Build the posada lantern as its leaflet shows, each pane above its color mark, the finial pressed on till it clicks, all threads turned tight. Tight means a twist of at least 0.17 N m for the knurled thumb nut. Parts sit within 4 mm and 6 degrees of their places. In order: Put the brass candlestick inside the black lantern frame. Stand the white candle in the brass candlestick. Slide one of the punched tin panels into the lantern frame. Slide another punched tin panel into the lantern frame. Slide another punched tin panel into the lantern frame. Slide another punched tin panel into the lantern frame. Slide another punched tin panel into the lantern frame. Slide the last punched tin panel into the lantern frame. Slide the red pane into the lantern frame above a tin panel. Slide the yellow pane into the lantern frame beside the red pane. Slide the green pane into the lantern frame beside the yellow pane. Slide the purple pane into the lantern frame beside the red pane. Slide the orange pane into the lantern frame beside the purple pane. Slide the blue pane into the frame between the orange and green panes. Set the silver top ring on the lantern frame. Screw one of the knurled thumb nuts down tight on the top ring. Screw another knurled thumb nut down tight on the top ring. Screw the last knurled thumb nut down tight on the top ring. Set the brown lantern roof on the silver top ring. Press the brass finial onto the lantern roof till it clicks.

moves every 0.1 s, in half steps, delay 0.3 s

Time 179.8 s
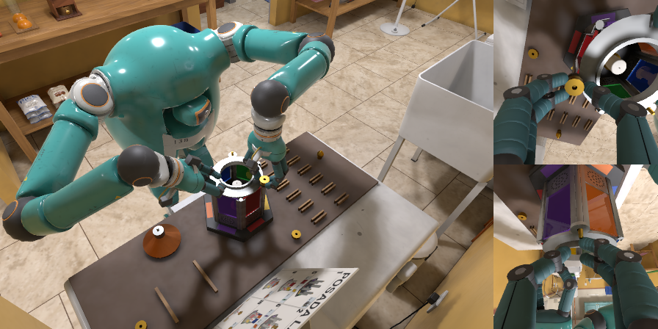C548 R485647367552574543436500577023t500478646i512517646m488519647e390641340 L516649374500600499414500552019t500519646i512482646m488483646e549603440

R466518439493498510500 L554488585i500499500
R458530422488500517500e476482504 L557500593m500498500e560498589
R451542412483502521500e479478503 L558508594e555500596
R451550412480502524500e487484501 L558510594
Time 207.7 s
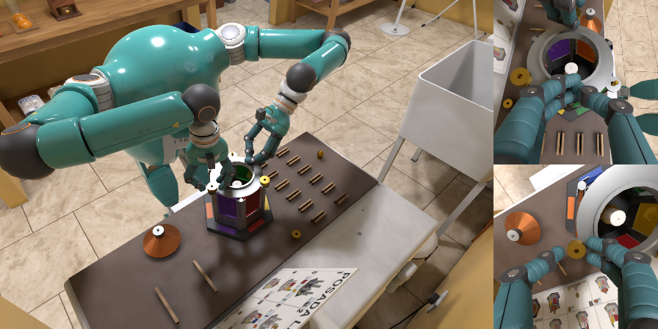C548 R483650368500600500587500549027t500477646i512522647m488522647e413598343 L508650390449574456436501577000t500502644i512498646m488497645e573619480

R502502499500380500500
R502500499500382500500
R502500499500382500500e505512498
R502500499500380500500
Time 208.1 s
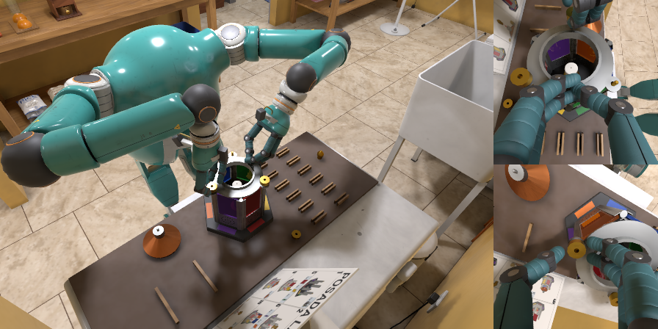C548 R484650368500600500517500599027t500477646i512522647m488522647e414602342 L508650390449574456436501577000t500502644i512498646m488497645e573619480

R500502500500380500500
R501502502500380500500e505514498
R503502501500380500500
R502502499499382498500
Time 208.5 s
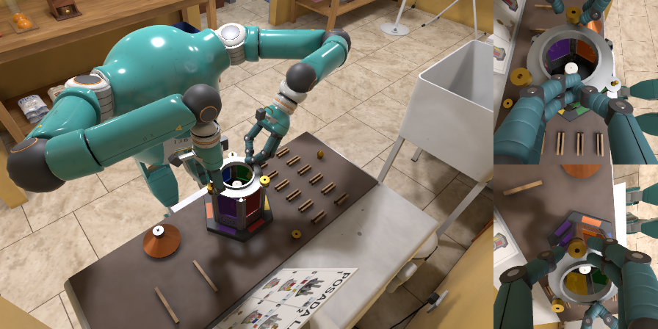C548 R484650368500600500434500575027t500477646i512522647m488522647e416606341 L508650390449574456436501577000t500502644i512498646m488497645e573619480

R500506500500390500500
R500504500500430500500
R500502500500474500500
hold
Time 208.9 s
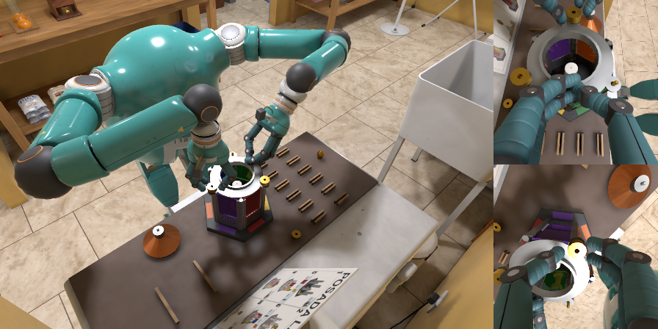C548 R484651368500600500400500498027t500477646i512522647m488522647e417609341 L508650390449574456436501577000t500502644i512498646m488497645e573619480

R502500499500500500500
Re498492501
hold
hold
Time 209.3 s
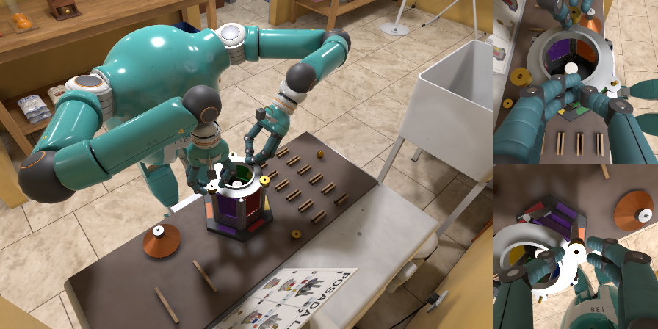C548 R484651368500600500403500477027t500477646i512522647m488522647e417610341 L508650390449574456436501577000t500502644i512498646m488497645e573619480

R500500500500502500500t500505500i500495500m500495500
R500500500500504500500t500506500i500494500m500494500
R500502500500506500500
R499502498500510500500t500506500i500494500m500494500
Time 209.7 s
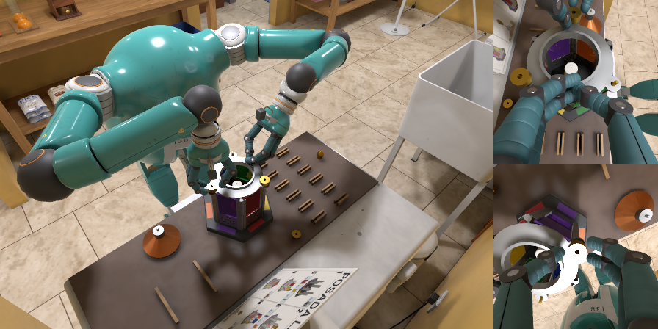C548 R484651368500600500403500477027t500477646i512522647m488522647e417609341 L508650390449574456436501577000t500502644i512498646m488497645e573619480

R499502498500522500500t500502499i500498499m500498499
R501502497500538500500t500507497i500495498m500495498
R501502497500570500500t500511495i500493497m500492497
R502500499500600500500t500514494i500491497m500489496
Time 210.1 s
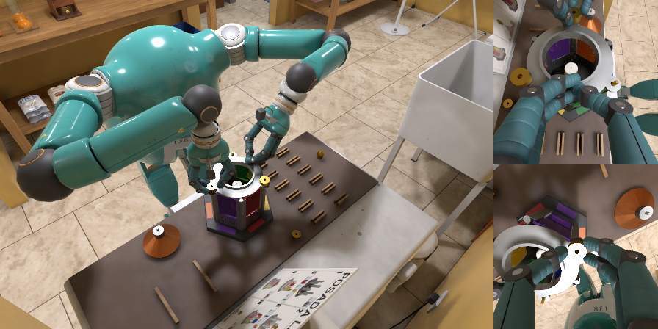C548 R484651368500600500401500483018t500482646i512516647m488517647e417609341 L508650390449574456436501577000t500502644i512498646m488497645e573619480

R500500500500616500500e493480503
R499500498502618499500m500489496
R499498498502618499500
R500498500501618502500i500492497e495480504
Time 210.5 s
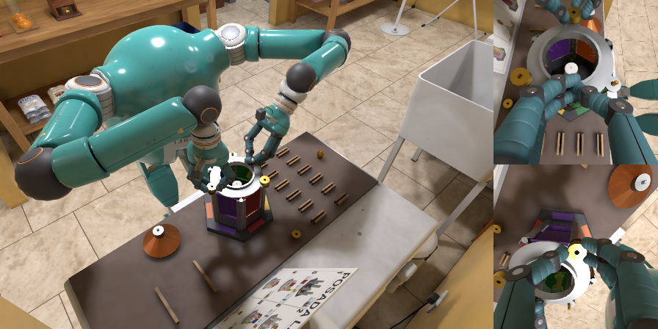C548 R484651368500600500408500540014t500484645i512514646m488516647e416607341 L508650390449574456436501577000t500502644i512498646m488497645e573619480

R500500500501620502500
R500500500500620500500
R500498500500620500500
R500498500500618500500e496478506
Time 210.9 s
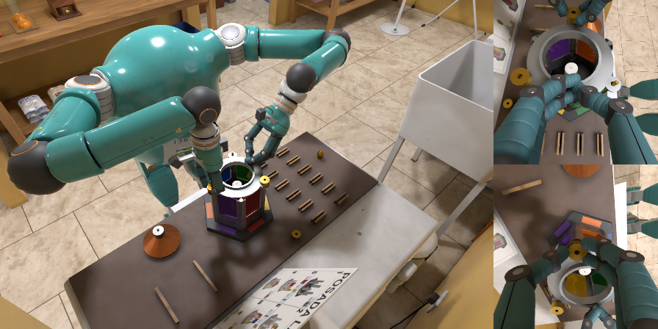C548 R484651368500600500473500596014t500484645i512514646m488515647e415603342 L508650390449574456436501577000t500502644i512498646m488497645e573619480

R500500500500618500500
R500498500500618500500
R500498500500618500500
R503500501500620500500e498480505
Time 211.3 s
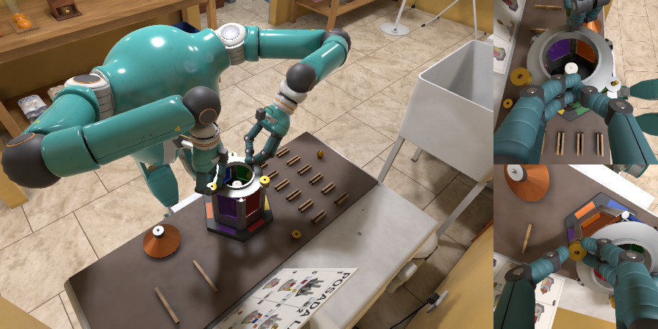C548 R483651368500600500557500582014t500483645i512514646m488515647e413599343 L508650390449574456436501577000t500502644i512498646m488497645e573619480

R503500501500620500500
R502498499500618500500
R502500499500618500500e497480508
R503500501500620500500
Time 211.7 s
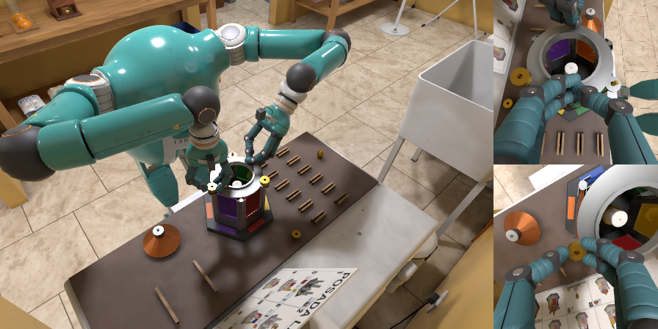C548 R483651368500600500600500507014t500483645i512514646m488515646e413596344 L508650390449574456436501577000t500502644i512498646m488497645e573619480

R502498499500618500500
R502498499500618500500e497480508
R502500499500620500500
R502500499500620500500
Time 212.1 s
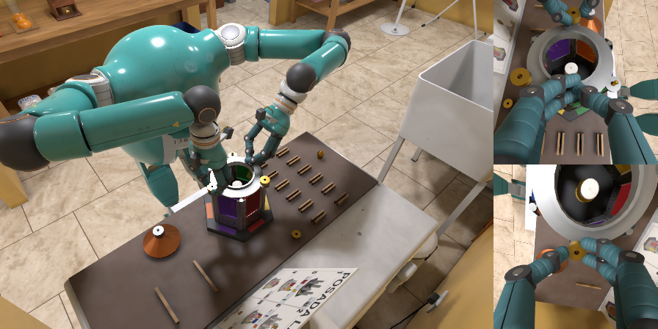C548 R483651368500600500569500428014t500483645i512514646m488515646e413592345 L508650390449574456436501577000t500502644i512498646m488497645e573619480

R502500499500618500500e498478510
R502500499500618500500
R502498499500618500500
R500498500500610500500
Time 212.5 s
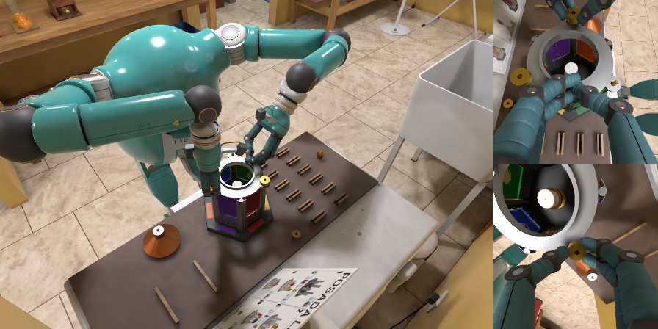C548 R484651368500600500488500401014t500483645i512514646m488515646e412588347 L508650390449574456436501577000t500502644i512498646m488497645e573619480

R500500500500570500500
R500498500500526500500
hold
hold
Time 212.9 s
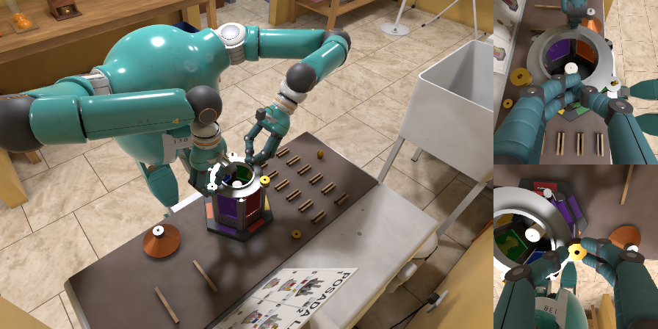C548 R484651368500600500420500441014t500483645i512514646m488515646e412585349 L508650390449574456436501577000t500502644i512498646m488497645e573619480

hold
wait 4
R500498500500498500500t500506498i500496499m500495498
R500496500500494500500t500499500i500499500m500499500
R500496500500482500500t500498500i500501500m500502500e499496503
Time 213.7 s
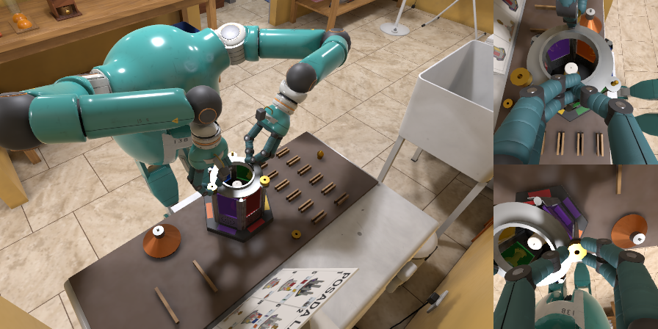C548 R484651368500600500417500444014t500483645i512514646m488515646e412585349 L508650390449574456436501577000t500502644i512498646m488497645e573619480

R500496500500466500500t500498500i500503500m500503500
R500494500500434500500t500497500i500504500m500504500
R500494500500402500500
R500498500500388500500i500503500m500503500e498518490
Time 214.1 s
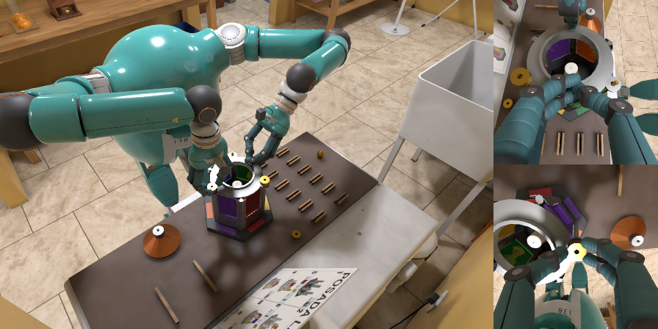C548 R484651368500600500423500437018t500481645i512516647m488517647e412585349 L508650390449574456436501577000t500502644i512498646m488497645e573619480

R500498500500386500500
R500498500500388500500t500499500i500502500e499516492
R497502499501386502500
R499502498500386500500e499514494
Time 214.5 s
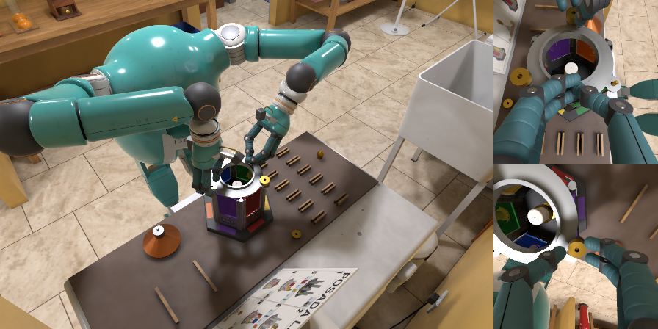C548 R484650368501600500483500401024t500479646i512519647m488520647e412589347 L508650390449574456436501577000t500502644i512498646m488497645e573619480

R499502498500386500500
R499500498500388500500
R499502498500388500500
R501502497500388500500e502514495
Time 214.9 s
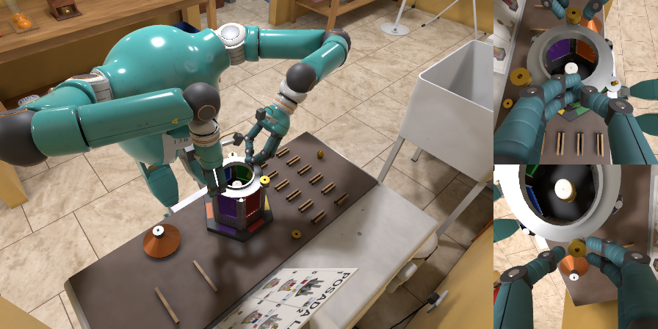C548 R483650368501600500562500422026t500478646i512521647m488521647e412592345 L508650390449574456436501577000t500502644i512498646m488497645e573619480

R502502499500386500500
R502500499500386500500
R501502497500386500500e505514496
R501500497500388500500
